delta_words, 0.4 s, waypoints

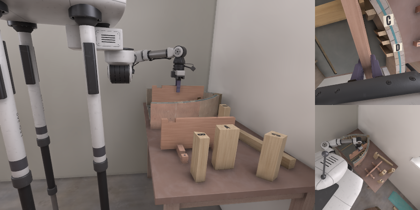R 127 184 1008, -1 100 0, 11 0 -99, 18. Base. Camera 386, 1 27 96, 100 -2 0

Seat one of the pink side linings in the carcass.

R left 1 down 6 away 1 tipright 1 close 18 B500500500
